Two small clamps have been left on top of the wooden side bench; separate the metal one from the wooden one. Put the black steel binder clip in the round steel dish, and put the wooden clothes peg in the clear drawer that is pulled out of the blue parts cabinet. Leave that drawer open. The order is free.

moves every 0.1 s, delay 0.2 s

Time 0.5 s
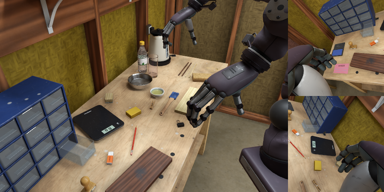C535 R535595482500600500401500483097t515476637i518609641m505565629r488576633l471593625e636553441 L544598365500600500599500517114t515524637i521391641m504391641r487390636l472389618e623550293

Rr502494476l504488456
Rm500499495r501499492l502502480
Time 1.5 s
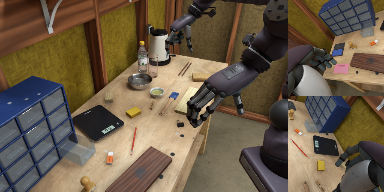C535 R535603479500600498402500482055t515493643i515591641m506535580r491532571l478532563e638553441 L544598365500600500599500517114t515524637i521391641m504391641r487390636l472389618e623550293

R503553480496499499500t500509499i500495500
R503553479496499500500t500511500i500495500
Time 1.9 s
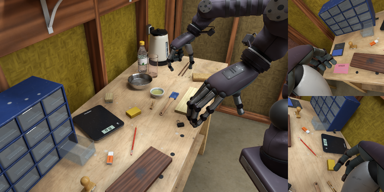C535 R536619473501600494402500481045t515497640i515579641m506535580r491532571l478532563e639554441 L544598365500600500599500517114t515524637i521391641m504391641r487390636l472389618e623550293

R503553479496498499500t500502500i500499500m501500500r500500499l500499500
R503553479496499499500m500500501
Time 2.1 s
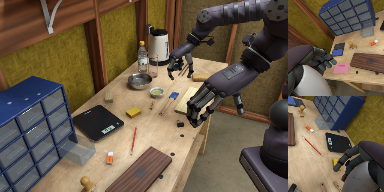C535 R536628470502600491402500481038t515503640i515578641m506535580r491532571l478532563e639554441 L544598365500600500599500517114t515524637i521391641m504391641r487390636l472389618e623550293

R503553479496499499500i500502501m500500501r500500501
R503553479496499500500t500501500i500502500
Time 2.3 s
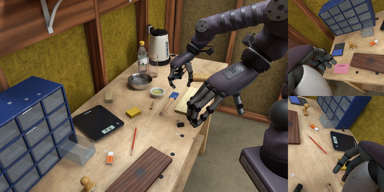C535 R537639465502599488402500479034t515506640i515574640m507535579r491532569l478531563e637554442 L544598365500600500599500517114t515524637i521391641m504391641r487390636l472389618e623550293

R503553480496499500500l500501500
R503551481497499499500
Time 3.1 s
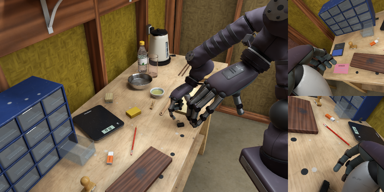C535 R538672453505598480403500477035t515506640i515577640m506535580r491532570l478532563e617554444 L544598365500600500599500517114t515524637i521391641m504391641r487390636l472389618e623550293

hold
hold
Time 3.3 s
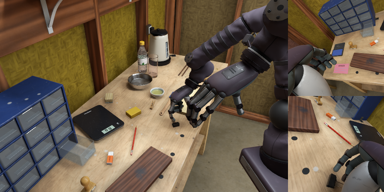C535 R538673453505598480403500477035t515506640i515577640m506535580r491532570l478532563e615554444 L544598365500600500599500517114t515524637i521391641m504391641r487390636l472389618e623550293

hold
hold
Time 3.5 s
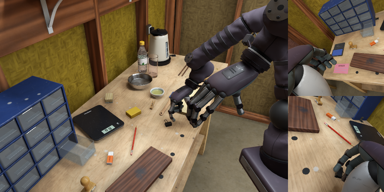C535 R538673453505598480403500477035t515506640i515577640m506535580r491532570l478532563e614554443 L544598365500600500599500517114t515524637i521391641m504391641r487390636l472389618e623550293

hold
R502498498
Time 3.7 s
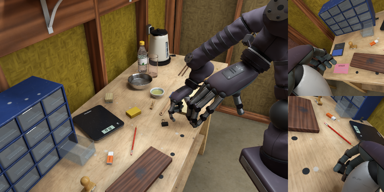C535 R538673453505598480403500477035t515506640i515577640m506535580r491532570l478532563e614554443 L544598365500600500599500517114t515524637i521391641m504391641r487390636l472389618e623550293

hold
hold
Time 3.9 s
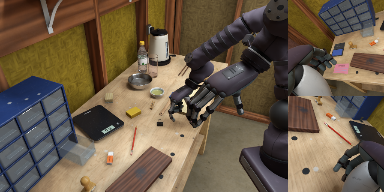C535 R538673453505598480403500477035t515506640i515577640m506535580r491532570l478532563e614554443 L544598365500600500599500517114t515524637i521391641m504391641r487390636l472389618e623550293

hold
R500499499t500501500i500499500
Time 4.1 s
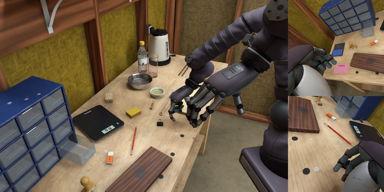C535 R538673452505598480403500477035t515506640i515577640m506535580r491532570l478532563e615554444 L544598365500600500599500517114t515524637i521391641m504391641r487390636l472389618e623550293

R494499499501502501500t500505500i500495500
R485499499504505501500
R475499499506509501500
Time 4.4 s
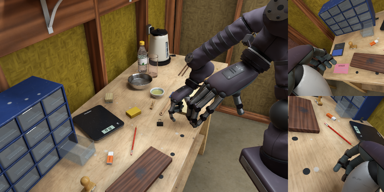C535 R538673452505598480403500477034t515507640i515577640m506535580r491532570l478532563e615554444 L544598365500600500599500517114t515524637i521391641m504391641r487390636l472389618e623550293

R468500500508511501500
R463500500510512501500
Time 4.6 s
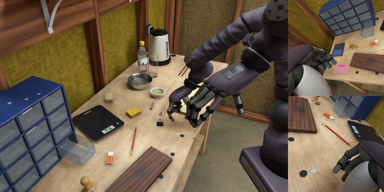C535 R535673453504598482402500480028t515510640i515573640m506535580r491532570l478532563e614554443 L544598365500600500599500517114t515524637i521391641m504391641r487390636l472389618e623550293

R462501500510513501500t500497500i500499500
R462502499510513501500t500501500i500495499m500500498r500500499l500500499
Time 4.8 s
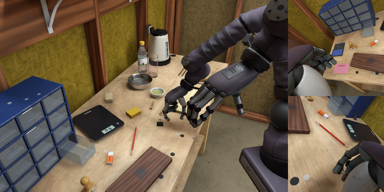C535 R529673453503599487401501487028t515511640i515572640m506535580r491532570l478532563e612554442 L544598365500600500599500517114t515524637i521391641m504391641r487390636l472389618e623550293

R465504499509512502500t500501500i499500500m500499500r501500500l500499500
R474511498507508502500i500498500m500499500r500500499
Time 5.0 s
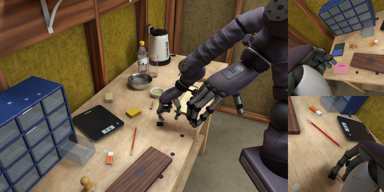C535 R523674454502600492400502494029t515510640i515572640m506535580r491532570l478532563e608554441 L544598365500600500599500517114t515524637i521391641m504391641r487390636l472389618e623550293

R485517499i500503501m500500501r500500501
R495519500502502501500
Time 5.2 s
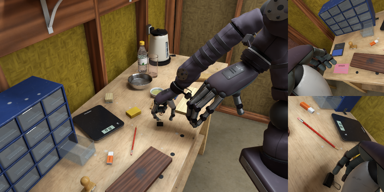C535 R517675454501600497400501501026t515511640i515570640m506535579r492532570l478531563e604554438 L544598365500600500599500517114t515524637i521391641m504391641r487390636l472389618e623550293

R500515500t500504500i500495500
R501509499t500505500i500494500
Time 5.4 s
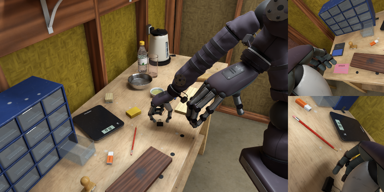C535 R514678454500600499400500503026t515511640i515571641m506535580r491532570l478531563e598554435 L544598365500600500599500517114t515524637i521391641m504391641r487390636l472389618e623550293

R501504499
Rt499504500i500495500
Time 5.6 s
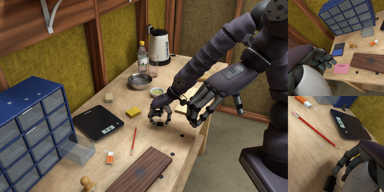C535 R514680454500600499400500504026t515512640i515571641m506535580r491532571l478531563e596556436 L544598365500600500599500517114t515524637i521391641m504391641r487390636l472389618e623550293

Rt500504500i500495500
Rt500504500i500494500
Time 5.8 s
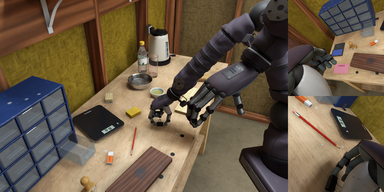C535 R514681454500600499400500504019t515516640i515566641m506535580r491532571l478531563e595556437 L544598365500600500599500517114t515524637i521391641m504391641r487390636l472389618e623550293

Rt500505500i500494500
Rt500502499i500497499r500500499
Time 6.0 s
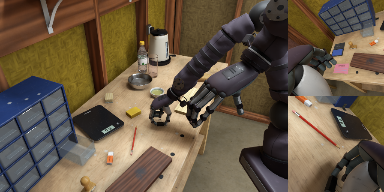C535 R514681454500600499400500504015t515518640i515562641m506535580r491532571l478531563e595556437 L544598365500600500599500517114t515524637i521391641m504391641r487390636l472389618e623550293

Rt500506499i501494498m500500498r500500498l500501498
Rt500510498i501490496m500500496r500500496l500500497
Rt501511498i501490496m500500496l500500497
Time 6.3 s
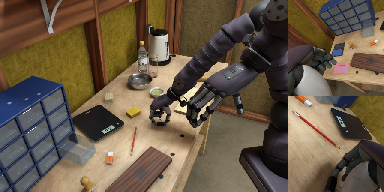C535 R514681454500600499400500504014t515519640i515561641m507535580r491532571l478531563e595556437 L544598365500600500599500517114t515524637i521391641m504391641r487390636l472389618e623550293

R501493501t501512498i501489496m500500496r500500496l500500497
R500484503501501500500m500500496r500501496l500501497
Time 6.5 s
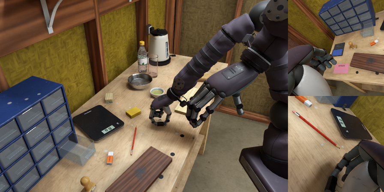C535 R514681454500600499400500504013t515519640i515560641m507535578r491532568l478532561e595556437 L544598365500600500599500517114t515524637i521391641m504391641r487390636l472389618e623550293

R499470510m500500496l500501497
R496458517501502500500m500500496r500501497l500501497
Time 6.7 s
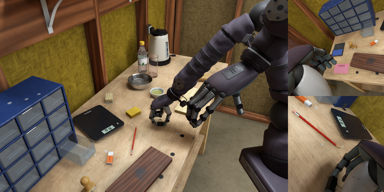C535 R514681454500600499400500504013t515520640i515560640m507535576r491532567l478531560e595556437 L544598365500600500599500517114t515524637i521391641m504391641r487390636l472389618e623550293

R493453530m500500496r500501497l500501497
R489458543500502500500
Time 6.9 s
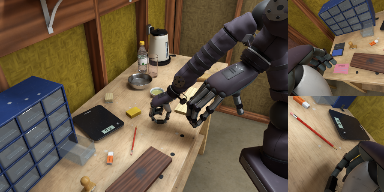C535 R514679455500600500400500504013t515520640i515560640m507535573r491533564l478532558e597555435 L544598365500600500599500517114t515524637i521391641m504391641r487390636l472389618e623550293

R487469556500503499500m500501497r500501497l500501498e492505508
R485481564e473511507
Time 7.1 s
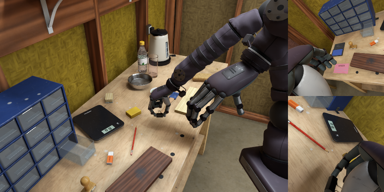C535 R512669459500600500400500505013t515520640i515560640m507535570r491534562l478533555e601553434 L544598365500600500599500517114t515524637i521391641m504391641r487390636l472389618e623550293

R483490566500502500500m500501498r500501498l499501498e462516508
R482496566m500502498r500502498l499501499
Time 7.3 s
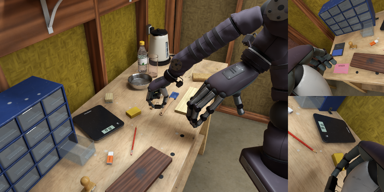C535 R510663468500600500400500507013t515520640i515560640m507535568r491534560l478533554e601554436 L544598365500600500599500517114t515524637i521391641m504391641r487390636l472389618e623550293

R482499567500502501500
R483499567
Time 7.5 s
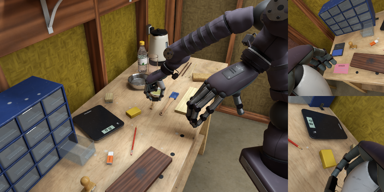C535 R507661479501600500400501508013t515520640i515560640m507536567r491535559l478534553e595556436 L544598365500600500599500517114t515524637i521391641m504391641r487390636l472389618e623550293

R484499567500502501500
R483498568500502501500
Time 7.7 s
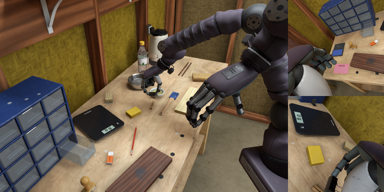C535 R504661491501600500400501509014t515520640i515560640m507538566r491536557l477535552e588560439 L544598365500600500599500517114t515524637i521391641m504391641r487390636l472389618e623550293

R483499568500503501500
R483500568
